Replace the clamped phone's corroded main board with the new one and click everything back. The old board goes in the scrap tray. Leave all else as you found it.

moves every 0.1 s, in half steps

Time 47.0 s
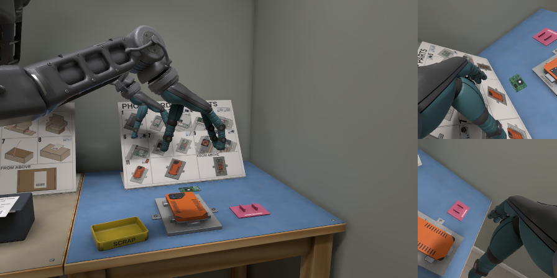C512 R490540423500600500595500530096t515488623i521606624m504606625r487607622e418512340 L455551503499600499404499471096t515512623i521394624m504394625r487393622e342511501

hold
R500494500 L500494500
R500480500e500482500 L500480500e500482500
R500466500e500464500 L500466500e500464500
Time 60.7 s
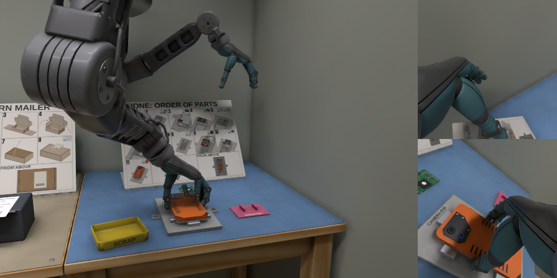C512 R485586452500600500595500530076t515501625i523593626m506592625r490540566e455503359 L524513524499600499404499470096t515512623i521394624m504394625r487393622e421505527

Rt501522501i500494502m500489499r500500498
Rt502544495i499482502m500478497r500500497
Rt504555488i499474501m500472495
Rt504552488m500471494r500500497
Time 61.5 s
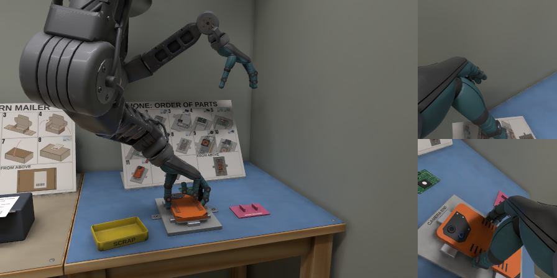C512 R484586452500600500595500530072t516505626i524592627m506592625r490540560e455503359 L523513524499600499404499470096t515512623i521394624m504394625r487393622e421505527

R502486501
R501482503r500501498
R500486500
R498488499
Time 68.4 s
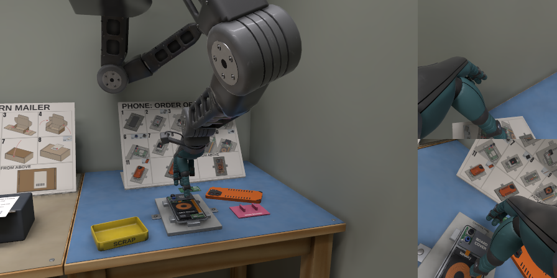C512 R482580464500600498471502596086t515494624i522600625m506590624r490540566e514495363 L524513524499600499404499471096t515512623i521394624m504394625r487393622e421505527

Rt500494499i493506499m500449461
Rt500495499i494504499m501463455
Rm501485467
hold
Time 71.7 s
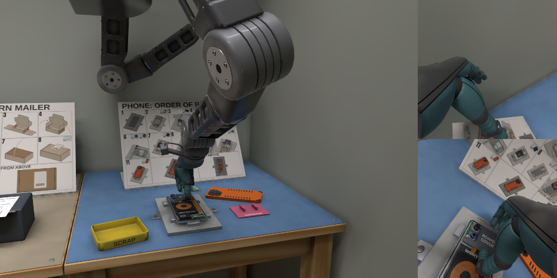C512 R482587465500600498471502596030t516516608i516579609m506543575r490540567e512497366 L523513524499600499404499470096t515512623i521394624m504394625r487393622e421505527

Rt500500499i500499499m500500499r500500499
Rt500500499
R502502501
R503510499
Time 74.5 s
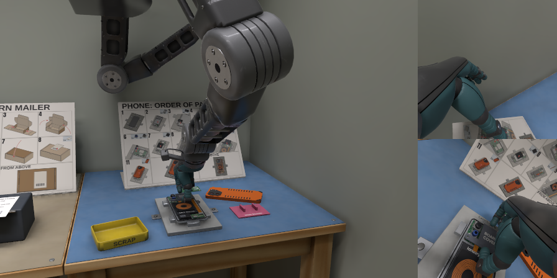C512 R482588465500600503470497595028t516517607i516578608m506543570r490540562e512496365 L523513524499600500404499470096t515512623i521394624m504394625r487393622e421505527

R501502498498500499500
R499500497496500499500t500496501
R499500497494500498500t501507499i501491499m500500504r500500504
Rt500502500i500497499r500500503
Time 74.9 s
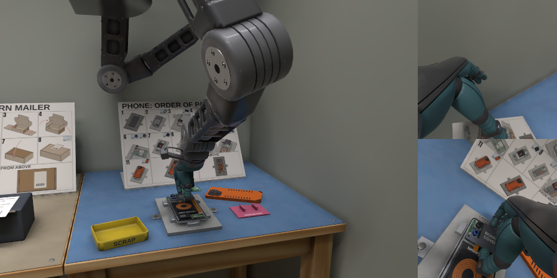C512 R482588464501600500470500595025t516519607i516575608m506543572r490540564e512497365 L524513524499600499404499471096t515512623i521394624m504394625r487393622e421505527

Rt501509498i501492497m500501500r500501500
Rt501505498i501496498m500500497r500500497
R500498500t500504498r500500497
R500496500m500500498r500500498
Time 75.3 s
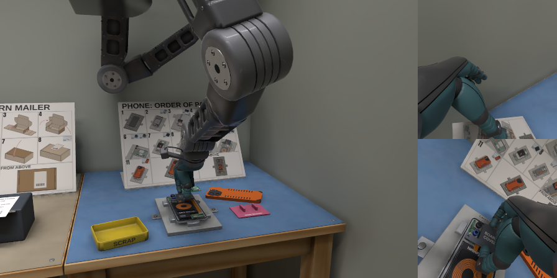C512 R482588464501600500470500595025t516519606i517575607m506543570r490541562e512497365 L524513524499600499404499470096t515512623i521394624m504394625r487393622e421505527

R500492500t500505499i501495499
R499490502i501494498m500500498
R499490502t501506499i501493498r500500499
R500490500t501507498
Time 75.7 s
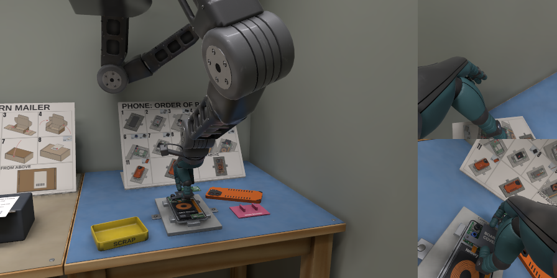C512 R482586464501600500470500595025t517519607i517574608m506544568r490541561e512496365 L523513524499600499404499470096t515512623i521394624m504394625r487393622e421505527

R500490500
R500494500t500509498i501492498m500500499r500501499
Ri501491497m500501498r500501498
hold
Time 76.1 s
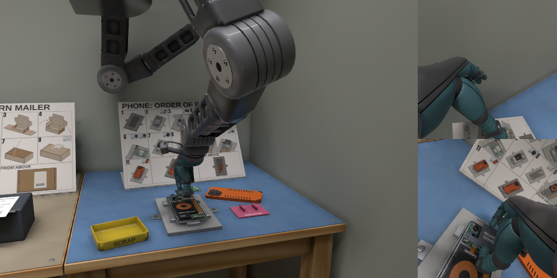C512 R482585464501600500470500595025t517519607i517575608m506544567r490542559e512496364 L523513524499600499404499470096t515512623i521394624m504394625r487393622e421505527

Rt500511497i501489496
R496496505500506500500
R488490513500514500500t500512497i502488496m500500498r500501499
R473488525499524502500
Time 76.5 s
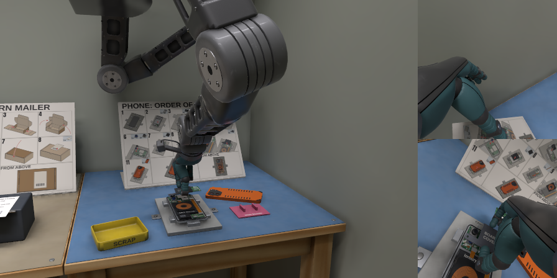C512 R480584466500600500476500597025t517519607i516575608m506545565r490542558e510497364 L524513524499600499404499471096t515512623i521394624m504394625r487393622e421505527

R460492540500532500500t500513496i502487495m500500498r500501498
R453496550500538500500
R448500553500540500500
R450504552500540500500
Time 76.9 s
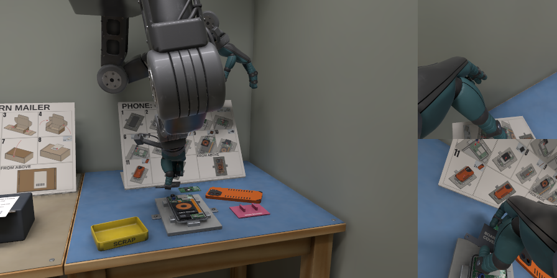C512 R471583476499600500503500600025t517520607i516575608m506545564r490543557e491505366 L524513524499600499404499470096t515512623i521394624m504394625r487393622e421505527

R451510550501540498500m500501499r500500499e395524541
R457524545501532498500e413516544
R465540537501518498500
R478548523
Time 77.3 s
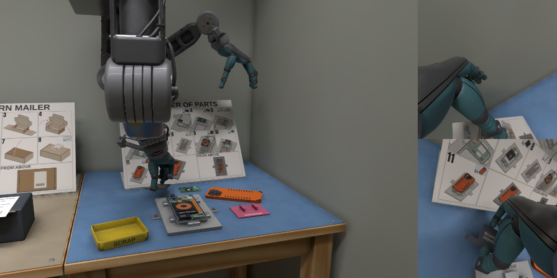C512 R463589484500600500521500598025t517520607i516575608m506546563r490543556e473509375 L523513524499600500404499470096t515512623i521394624m504394625r487393622e421505527

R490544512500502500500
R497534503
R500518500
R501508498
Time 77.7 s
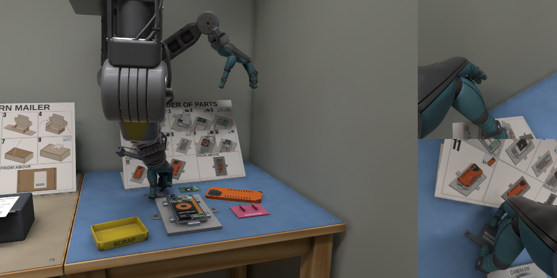C512 R462595485500600500522500598025t517520607i516574607m506546563r490543556e470510379 L524513524499600500404499470096t515512623i521394624m504394625r487393622e421505527

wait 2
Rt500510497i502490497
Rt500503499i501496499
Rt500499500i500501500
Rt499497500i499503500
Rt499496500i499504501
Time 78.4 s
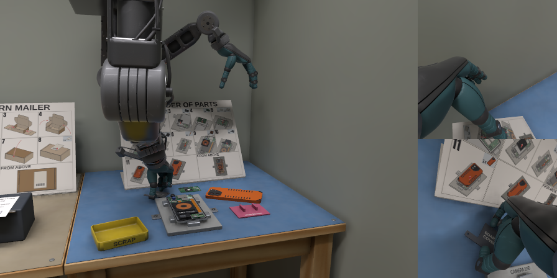C512 R462595485500600500522500598027t516519606i516575607m506546563r490543556e470510379 L523513524499600499404499470096t515512623i521394624m504394625r487393622e421505527

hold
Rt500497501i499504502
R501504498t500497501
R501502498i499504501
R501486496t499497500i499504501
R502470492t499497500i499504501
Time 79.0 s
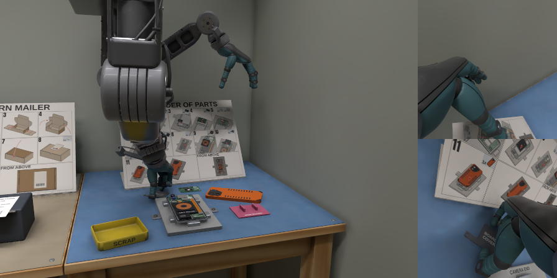C512 R462594485500600500522500598032t516515607i516579608m506546563r490543556e470509379 L523513524499600500404499470096t515512623i521394624m504394625r487393622e421505527

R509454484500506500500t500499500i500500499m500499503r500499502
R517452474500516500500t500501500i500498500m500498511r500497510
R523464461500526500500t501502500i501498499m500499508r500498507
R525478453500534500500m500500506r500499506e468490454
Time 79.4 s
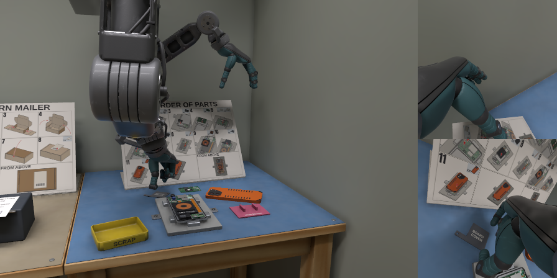C512 R465585480500600500531500595031t515515607i516579608m506544572r490540563e468508371 L524513524499600499404499471096t515512623i521394624m504394625r487393622e421505527

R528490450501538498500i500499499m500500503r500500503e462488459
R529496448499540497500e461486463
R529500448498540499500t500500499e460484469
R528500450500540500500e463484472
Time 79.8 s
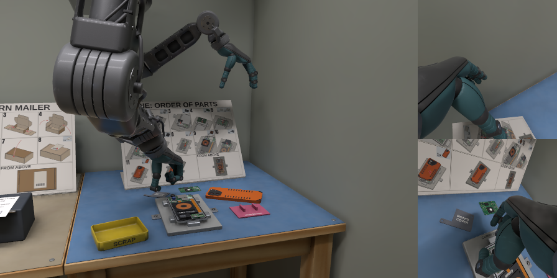C512 R471584470500600500556500583030t516516607i516578607m506543574r490540566e461505363 L523512524499600499404499471096t515512623i521394624m504394625r487393622e421505527

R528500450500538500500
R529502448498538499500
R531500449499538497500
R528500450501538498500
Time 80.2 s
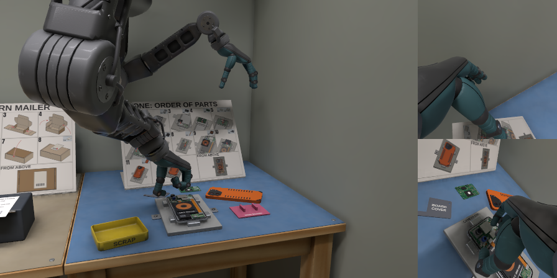C512 R477584459500600500577500564029t516516607i516578607m506543574r490540566e454502358 L524513524499600499404499471096t515512623i521394624m504394625r487393622e420505527

R529502448500538500500
R529502448500540500500
R530502451498540499500
R525506453498536499500
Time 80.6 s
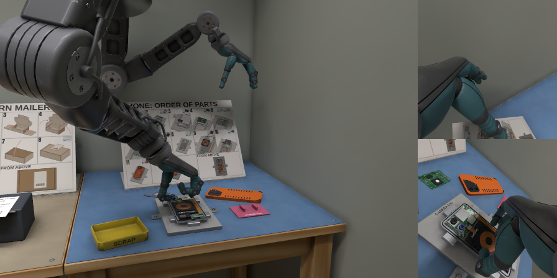C512 R483584449500600500592500540029t516516607i516578607m506543574r490540566e448499355 L524513524499600499404499471096t515512623i521394624m504394625r487393622e421505527

R519512466500524500500
R510516480500512500500e503502499
R504512493
R503506499
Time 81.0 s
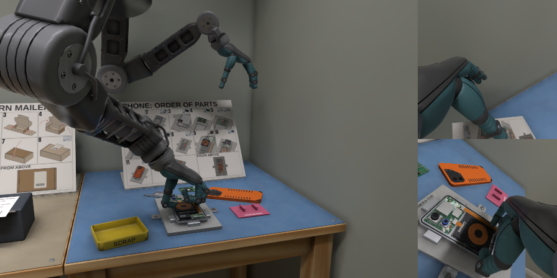C512 R486587444500600500596500529029t516516607i516578607m506543574r490540566e448499354 L524513524499600499404499470096t515512623i521394624m504394625r487393622e421506527

hold
hold
R499504502500502500500
R499508502
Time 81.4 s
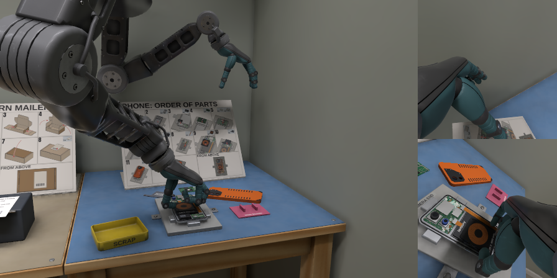C512 R486587444500600500596500529029t516516607i516578607m506543574r490540566e448499354 L524513524499600499404499471096t515512623i521394624m504394625r487393622e421505527

R500508500500502500500
R500506500
hold
hold
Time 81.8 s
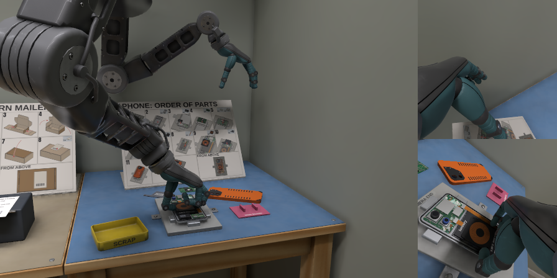C512 R486588444500600500596500528029t516516607i516578607m506543574r490540566e447499355 L524513524499600499404499470096t515512623i521394624m504394625r487393622e421505527

Rt500503500i500497501
Ri500497500m500500499
Rt500509498i501492498m500500497r500500497
Rt501514497i502487496
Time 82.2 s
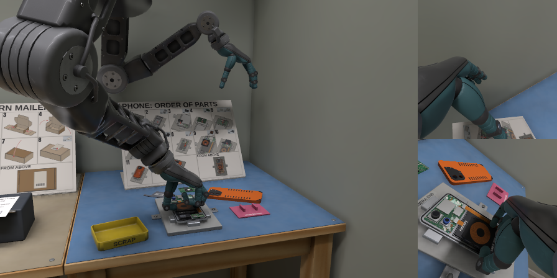C512 R486588444500600500596500528024t516519607i516575607m506544573r490540565e447499355 L523513524499600499404499470096t515512623i521394624m504394625r487393622e421505527

Rt500499500i500500501m500500501r500500501
R500504500t501499500
R500506500t500501499i500498500r500500502
Rt500507498i501493498m500500498r500500498
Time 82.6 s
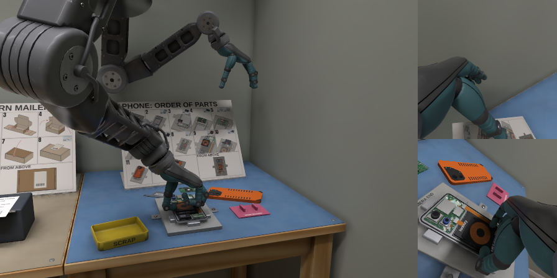C512 R486588444500600500596500528025t516519607i516574607m506544574r490540566e447500355 L524513524499600499404499470096t515512623i521394624m504394625r487393622e421505527

R498506499t501513497i502488497m500500497r500500497
Rt501515496i502486495m500500497r500500497
Rm500500497r500500497
Rm500500497r500500497
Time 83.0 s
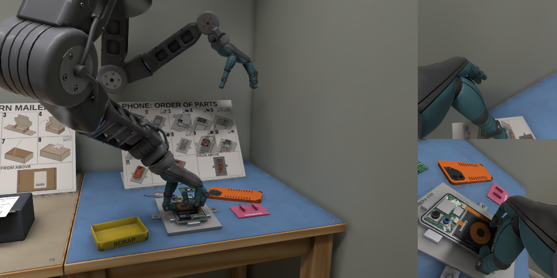C512 R486588444500600500596500528025t516519607i516574607m506544570r490540562e447499355 L524513524499600499404499470096t515512623i521394624m504394625r487393622e421505527

Rm500500497r500500497
Rm500500497r500500497
hold
R500502500m500500497r500501497
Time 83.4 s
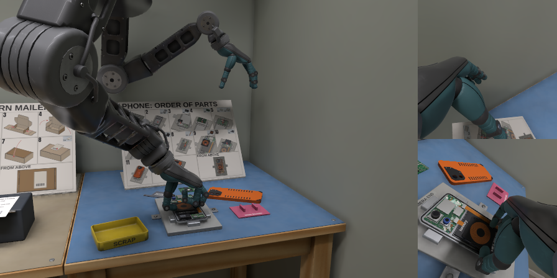C512 R486588444500600500596500528025t516519607i516574607m506544567r490540559e447500355 L524513524499600499404499470096t515512623i521394624m504394625r487393622e421505527

R500500500
R500498500m500500497
R500496500m500501498r500501499
R500494500
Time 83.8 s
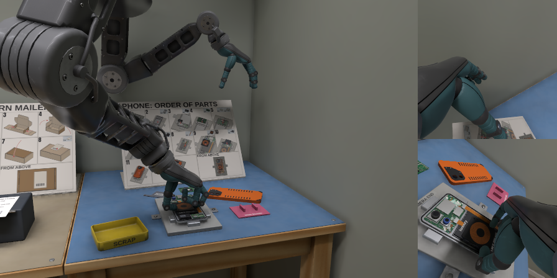C512 R486588444500600500596500528025t516519607i516574608m506544563r490542556e447500355 L524513524499600499404499470096t515512623i521394624m504394625r487393622e421506527

R500490500
R499490497m500501499r500501499
R500492500
R500494500
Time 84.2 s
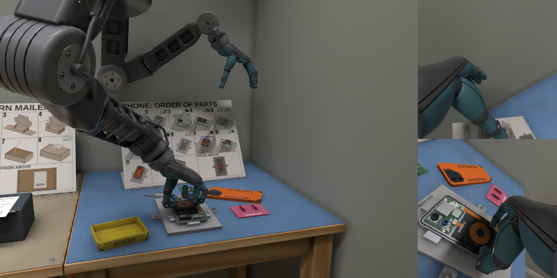C512 R486586444500600500596500528025t517519607i516574608m506545562r490543555e447499354 L523513524499600499404499471096t515512623i521394624m504394625r487393622e421505527

hold
hold
hold
R507492498
R518482495
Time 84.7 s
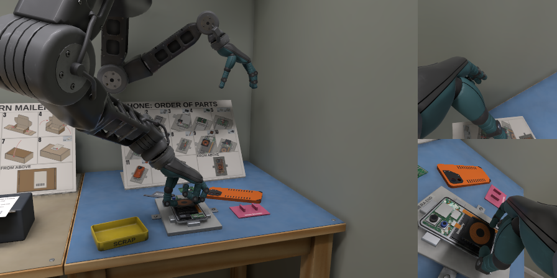C512 R486585444500600500596500528025t517519607i516574608m506545562r490543555e447499354 L523513524499600499404499470096t515512623i521394624m504394625r487393622e421505527

R544482486
R569490480
R588496473
R595498471t500513495i502487495e555504479
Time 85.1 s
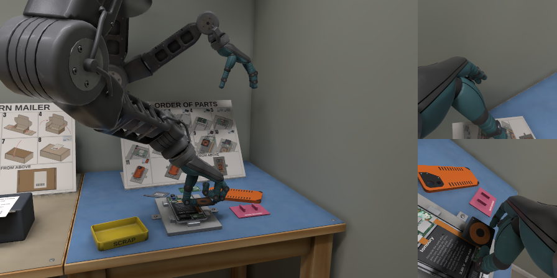C512 R501583439500600500596500528025t517519607i516574608m506545562r490543555e452499351 L524513524499600499404499470096t515512623i521394624m504394625r487393622e421505527

R597500471501498498500e558504480
R597500471e557502484
R586508474t500513496
R576518478
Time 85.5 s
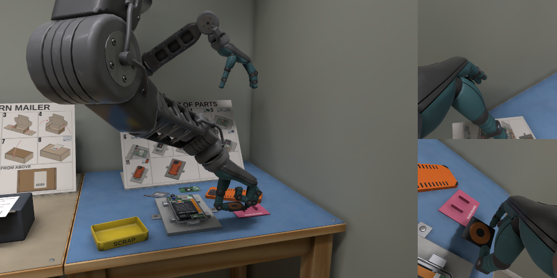C512 R519584434500600500596500529025t517519607i516574608m506545562r490543555e464499347 L524513524499600499404499470096t515512623i521394624m504394625r487393622e421505527

R555536484
R537546488
R516544495
R507534498
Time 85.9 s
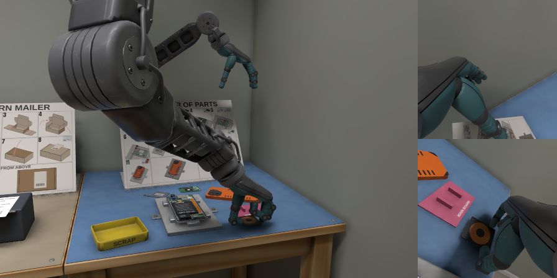C512 R526592432500600500596500529025t516519607i516574608m506545562r490543555e468501350 L524513524499600500404499470096t515512623i521394624m504394625r487393622e421505527

R500524500
R500514500
hold
R500502500
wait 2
Rt500507498i501493498
Rt500500501i500499500
Rt500498500i500502500
hold
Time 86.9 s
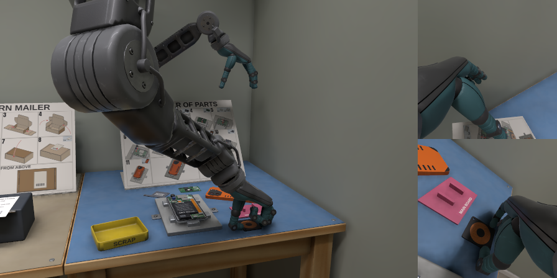C512 R526595432500600500596499529027t516518607i516575607m506545562r490543555e468502352 L524513524499600499404499470096t515512623i521394624m504394625r487393622e421505527

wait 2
Rt499498501i499502501
hold
R498494499
R498484499i500502500
R496470501t501503499i500498499m500498512r500497511
